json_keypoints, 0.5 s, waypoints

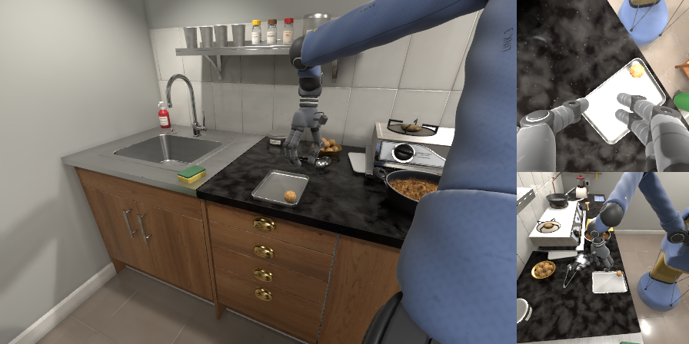R 556 -693 109, -10 14 -98, 29 95 11, 45, tips 0 -35 177, 15 33 178, -15 33 178. Base. Head -43 26. Camera 120 -69 423, 66 -61 -44, -68 -73 0
{"arm": {"points": [567.8, -709.8, 227.6, 546.6, -723.6, 105.8, 565.8, -661.6, 113.0], "thumb": [0.0, -35.0, 176.7], "index": [15.2, 32.8, 178.5], "middle": [-15.2, 32.7, 177.8]}, "base": [0.0, 0.0, 0.000], "head": [-0.751, 0.449]}

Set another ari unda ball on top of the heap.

{"arm": {"points": [558.7, -601.8, 203.9, 519.9, -619.3, 87.1, 526.1, -554.7, 93.6], "thumb": [0.0, -35.1, 176.8], "index": [15.2, 32.9, 178.4], "middle": [-15.2, 33.6, 178.5]}, "base": [0.1, 0.0, 0.000], "head": [-0.749, 0.451]}
